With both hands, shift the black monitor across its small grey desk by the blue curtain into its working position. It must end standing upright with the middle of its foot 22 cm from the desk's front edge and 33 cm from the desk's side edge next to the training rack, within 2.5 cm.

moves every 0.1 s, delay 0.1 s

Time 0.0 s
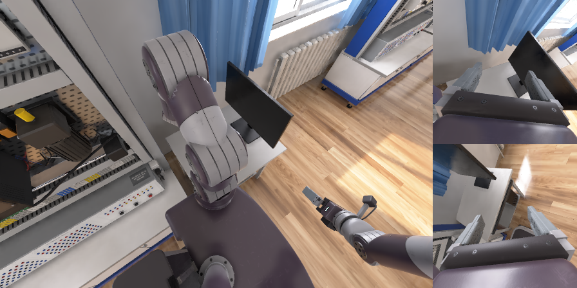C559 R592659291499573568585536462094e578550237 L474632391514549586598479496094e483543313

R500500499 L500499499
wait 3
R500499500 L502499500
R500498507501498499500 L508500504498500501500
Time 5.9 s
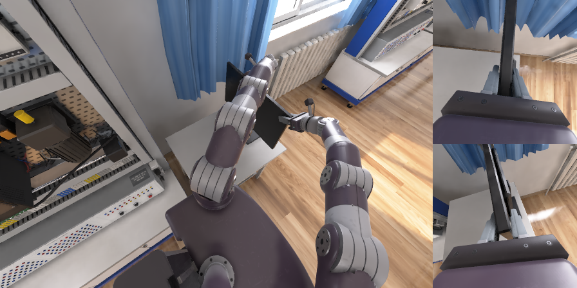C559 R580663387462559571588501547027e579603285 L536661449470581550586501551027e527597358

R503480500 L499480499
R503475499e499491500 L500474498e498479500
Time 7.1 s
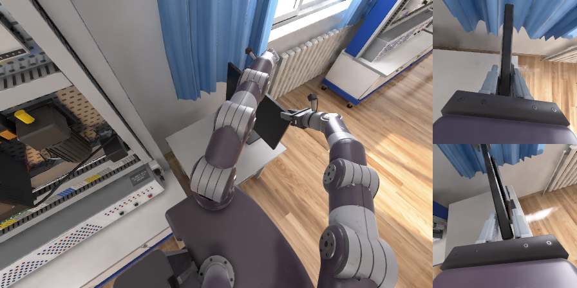C559 R581656388464559572590500544029e578598284 L537655450472581551587500549025e527591358

R503498499501503500533 L498499497500501501537
hold
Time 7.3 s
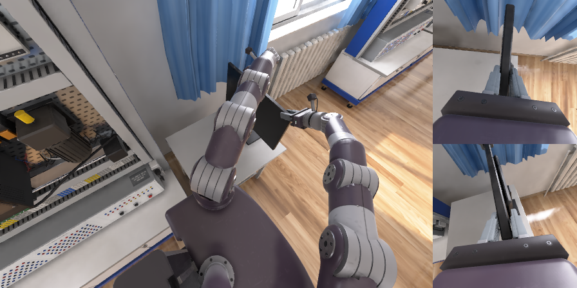C559 R580656387462559571588501547027e579599284 L537654450471581550586499550022e527591358

hold
L500498498501502500500
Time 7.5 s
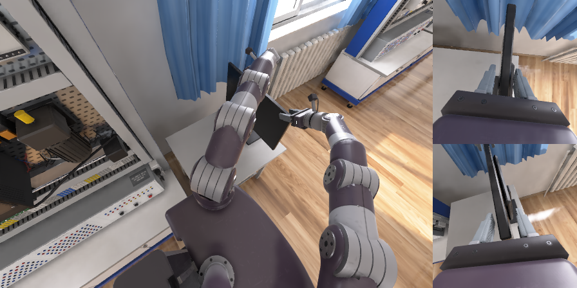C559 R581656387463559572589501546061e579599284 L537655449471581550587500550055e527591358

R499500498 L500499498
R500507493 L501506494
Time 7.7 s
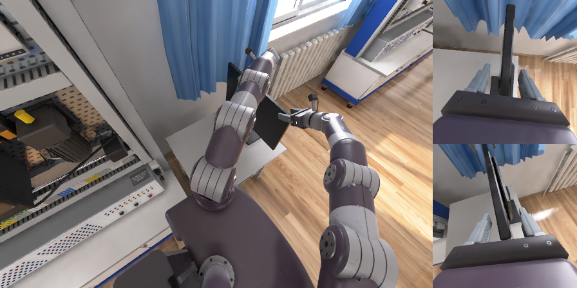C559 R581656387464558573590500544061e579598284 L537655450471581551587500549061e527591358

R502514488 L503513490500501500500
R501514490500501500500 L502514492
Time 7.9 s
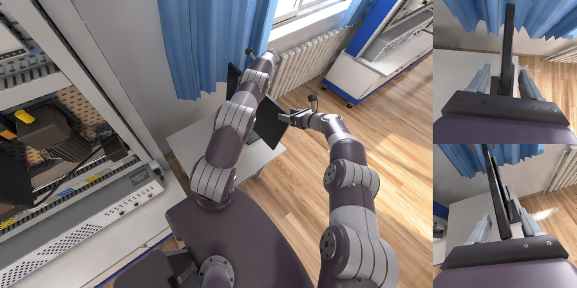C559 R581657387464558573590500544061e579598284 L537656449471581551587500549061e527591357

R499511496 L500511497
R498506500 L499506499
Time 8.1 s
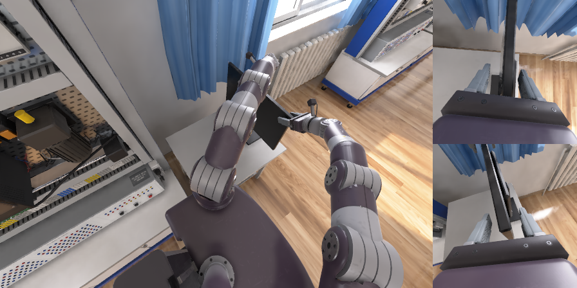C559 R582661385465558573590500543061e579598283 L537659448472581551588500548061e527591357

R498502500
hold
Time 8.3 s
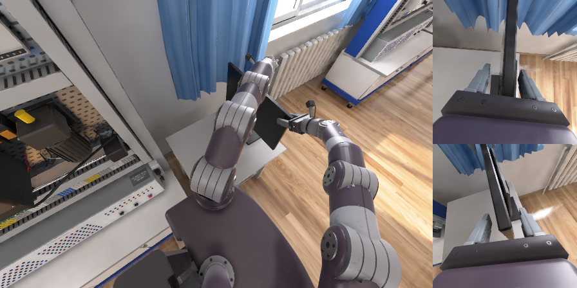C559 R581663385465559573590500543061e579600283 L537661448472581551588500548061e527593357

R499498497500500500460 L499498498501500500460
R500498497500500500460 L499498498501500500460
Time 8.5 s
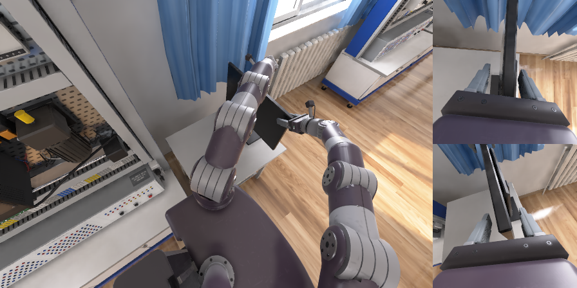C559 R581663385465559573590500543061e579600283 L537661448472581551588500548061e527592357

R500498498500500500460 L499498498500500500460
R501498499500501500490 L499499498500500500473
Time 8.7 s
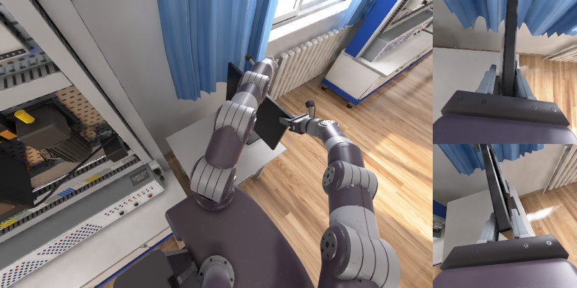C559 R581663385464559572590501544029e579600283 L537661448472581552588500548027e527593357

R502498500501503499490 L499498498
R502494500501504499490 L498494498
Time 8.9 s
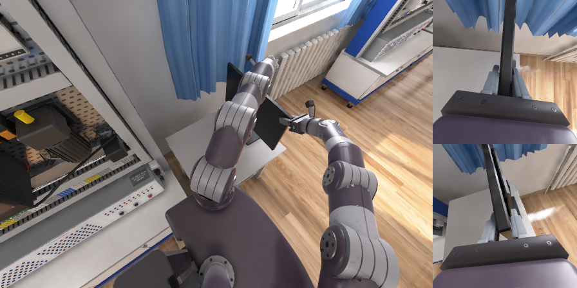C559 R580663385462559572589501546027e579600283 L537661448470581551587501550027e527593357

R502488500 L499489498500503499500
R502481500 L499481498
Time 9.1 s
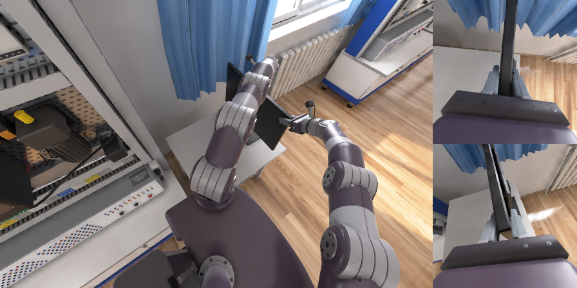C559 R580663384462559572589500546027e579600283 L537661447469581550586501551026e528593357

R503475500 L500475498
R503478499 L501473498
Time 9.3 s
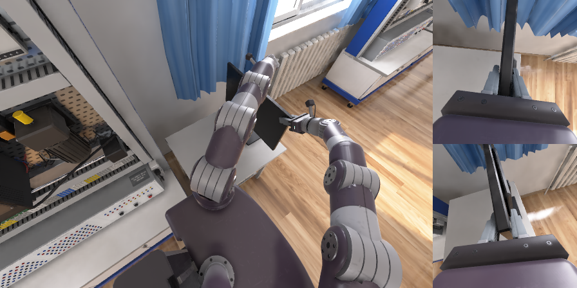C559 R580661383463560571589500546027e578597281 L537661446469582549586502551026e527592356

L501479497
R503491498502504501500
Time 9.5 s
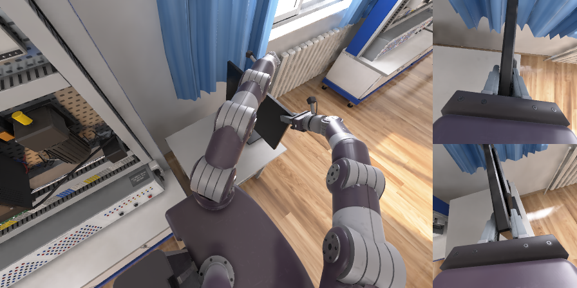C559 R580658383463560571589500546027e578595281 L537658446469582549586502551026e527590355

hold
R503493501
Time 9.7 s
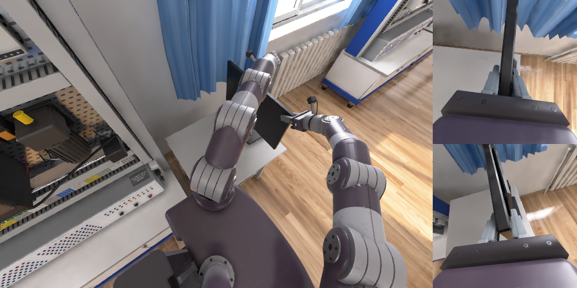C559 R580657383463560571589500546027e578595282 L537657446469581549586502551026e527590356

hold
L500486497
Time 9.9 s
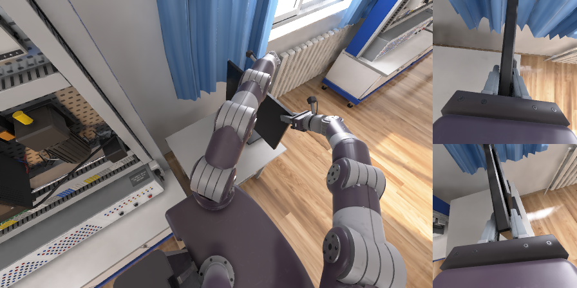C559 R580658383463560571588500547027e578595281 L537658446469581549586502551026e527590355

R499490493 L496485492
R493489487 L491483486
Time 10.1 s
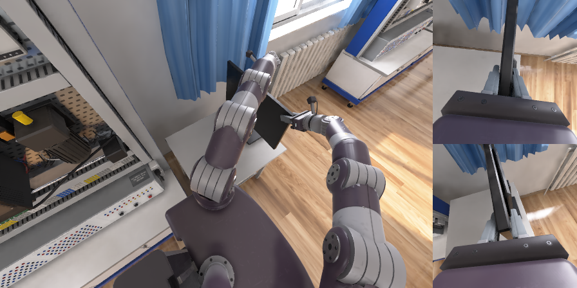C559 R580658383463560571588500547027e578595281 L536658446469581549586502551026e527590355

R484487478 L482482477
R476487470 L474482468
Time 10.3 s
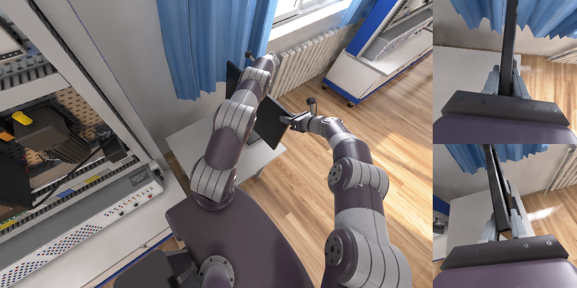C559 R578657381463560571589499547027e577591280 L535657444469581550586501551026e526586353

R472488464 L468484462
R471490463 L467485461
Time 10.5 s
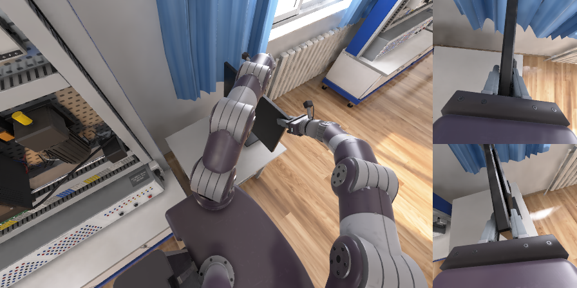C559 R574656377464559572589499546027e574584276 L531656440470581550586501550026e523579349

R472493464 L468487462
R473495465 L469489463
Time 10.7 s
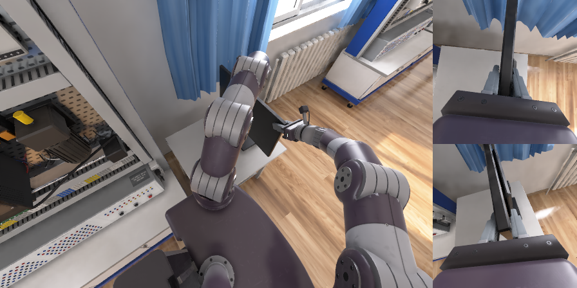C559 R567655368464559572589499546027e571578273 L524655431470581551586501550026e520572345

R473496465 L470486462
R472498465 L470487462
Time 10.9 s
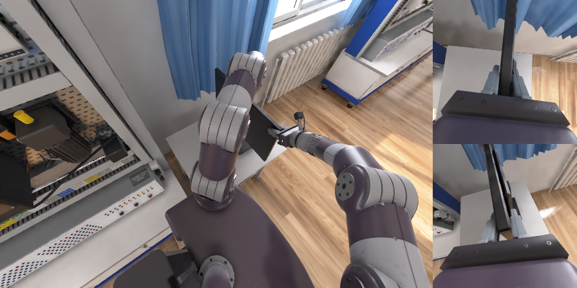C559 R560655361464559572589499546027e567575268 L517655424470581551586501550026e516568340

R475503468 L472493465
R479508473 L476501470
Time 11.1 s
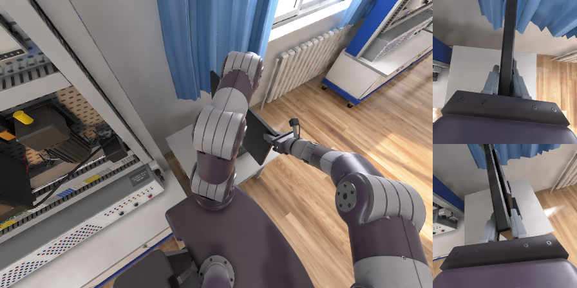C559 R554655354463558572589499546027e564572263 L511654417469580551587501550026e512564335

R486510482 L484504479
R493511489 L491505487
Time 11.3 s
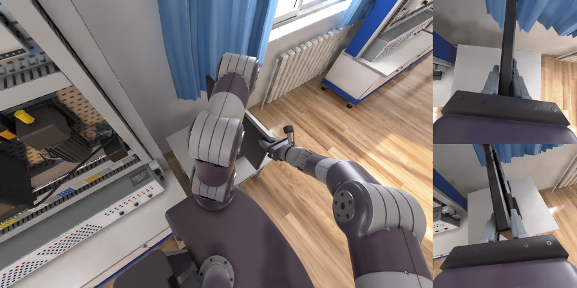C559 R549657349463558572589499546027e562572261 L506656412469580551586501550026e510563332

R499510495 L497504492
R502508498 L500501496
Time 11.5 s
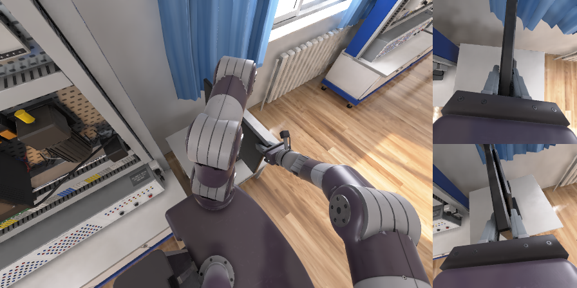C559 R547660346463559572589500546027e561573260 L504660409469581550586502551026e509564331

R503504499500504500500 L501496496
hold
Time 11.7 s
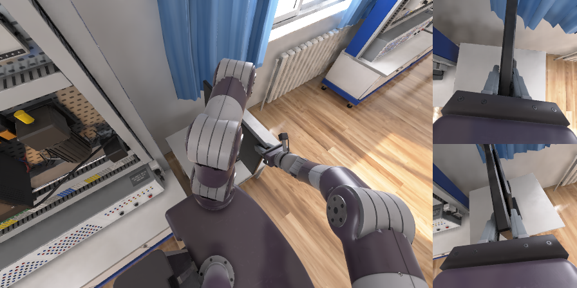C559 R547662346462558572589500546027e560575260 L503661409469580550586502551026e509565331

L499497498
hold
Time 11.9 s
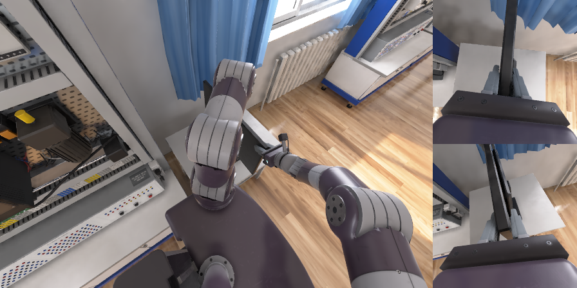C559 R546663346462558572589500546027e560575261 L503661409468580551586502551026e509566332

R502501500499504499525 L499502499500504497526
hold
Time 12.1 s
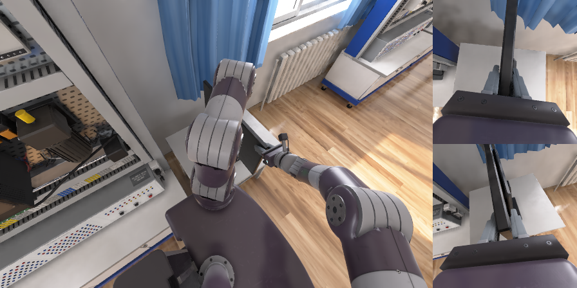C559 R547663346462558572589500546027e560575261 L503661409468580551586502551026e509566332

hold
R500499500500502500500
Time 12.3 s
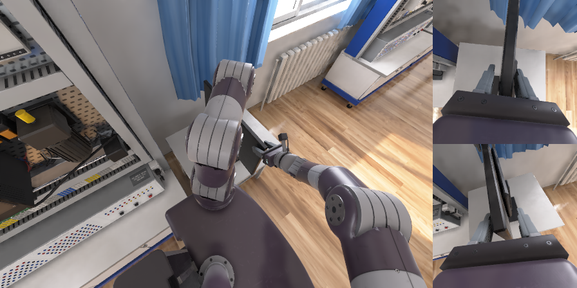C559 R547663347463558572589500545052e560575262 L503662409469580551587502550044e508566332

R501498498500501500540 L501497499500501499540
R504494492500501500540 L503491494500501500540e499496494
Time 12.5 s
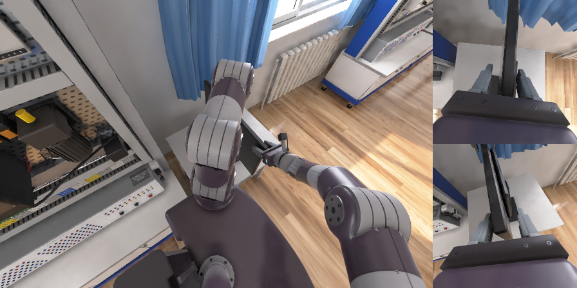C559 R547663347465559573590500544052e560575261 L503662409472581551588500548052e508566332

R507488485500501500512 L506483489500501500512e500491486
R511478474 L509471480500500500500
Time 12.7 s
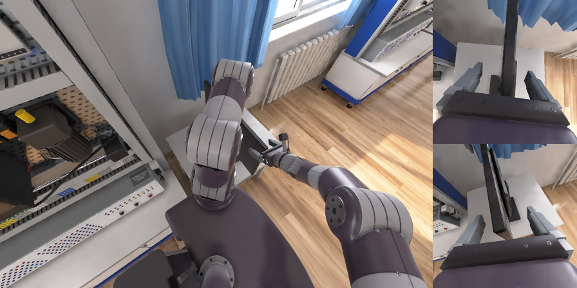C559 R548662346465559573590500543092e560574260 L504661409472581551588500548092e508565331

R515470464 L513460474
R518468459500499500500 L514455470
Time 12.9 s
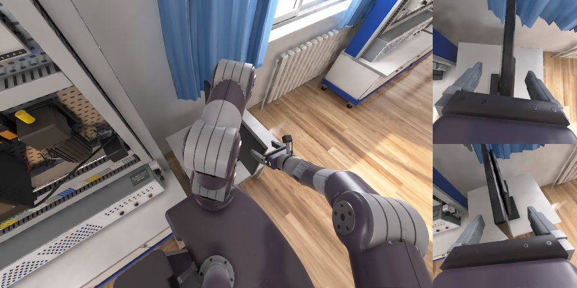C559 R550659341466559573591500543094e561571256 L506656405472581552588500548094e508562326

R518468460 L514456471
R514474468 L512465477
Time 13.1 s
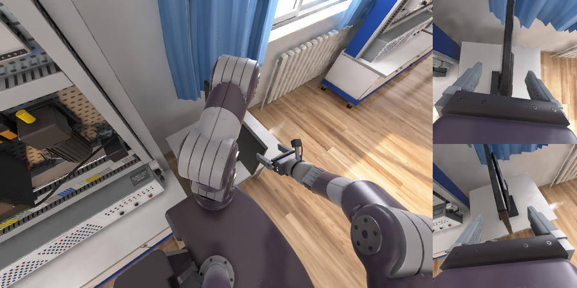C559 R554652333466558573590500543094e562564249 L509647400472581552588500548094e508555320

R509482478 L508476484
R505491489 L504487492
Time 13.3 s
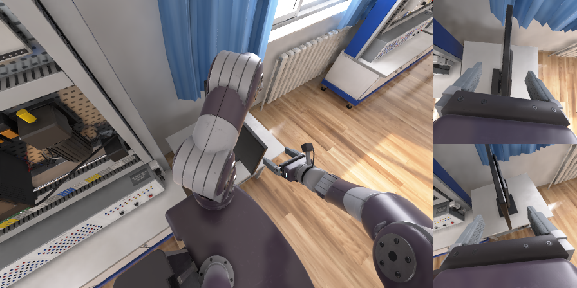C559 R557647328465558574590500543094e563559244 L511640396472581552588500547094e507550314

R502496496 L501495497
R500499499 L500499499
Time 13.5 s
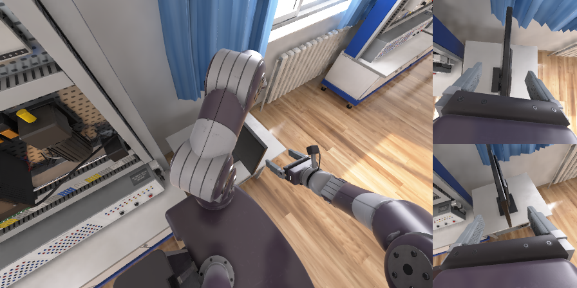C559 R558644324465558573590500543094e563557241 L512636393472581552588500548094e507548312

hold
hold
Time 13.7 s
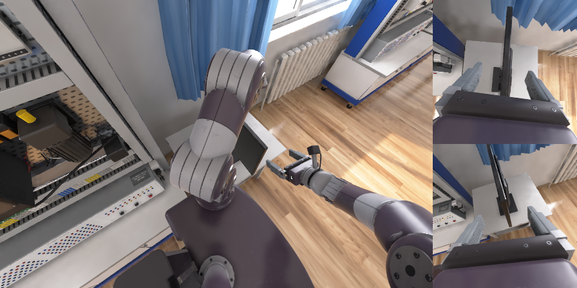C559 R559644323465559573590500543094e563556241 L512636393472581552588500548094e507548312

hold
L500499499
R501500499
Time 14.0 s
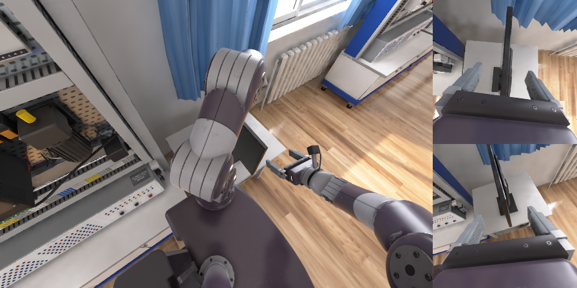C559 R558644323465559573590500543094e563556241 L512636393472581551588500548094e507548312

L501499499
R500499499 L501499499
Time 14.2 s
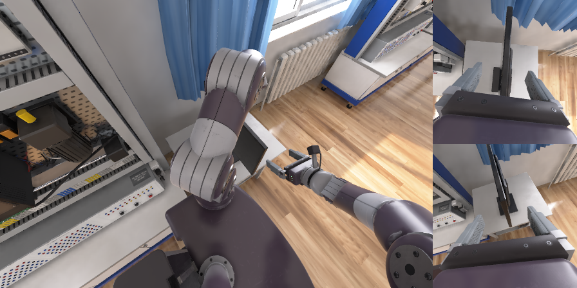C559 R559644324465559573590500543094e563556241 L512636393472581551588500548094e507548312

hold
hold
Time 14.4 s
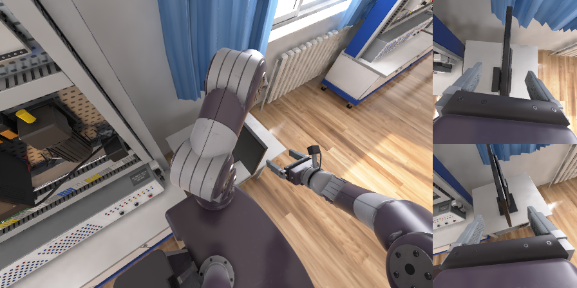C559 R559644324465559573590500543094e563556241 L513636393472581551588500548094e507548312

hold
hold
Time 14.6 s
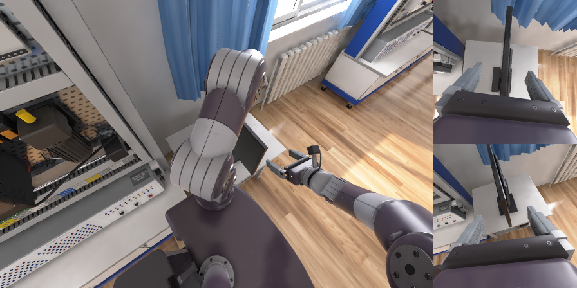C559 R559644324465559573590500543094e563556241 L513636393472581551588500548094e507548312

hold
hold
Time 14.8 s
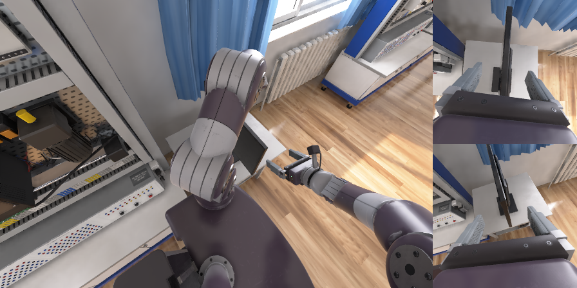C559 R559644324465559573590500543094e563556241 L513636393472581551588500548094e507548312

hold
hold
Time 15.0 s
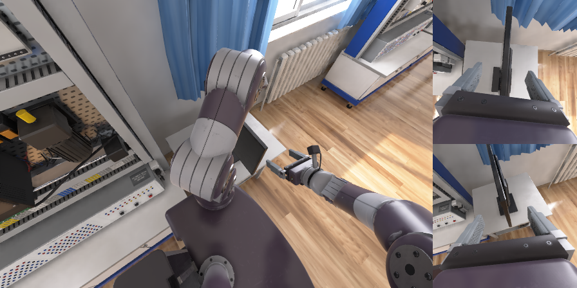C559 R559644324465559573590500543094e563556241 L513636393472581551588500548094e507548312

done
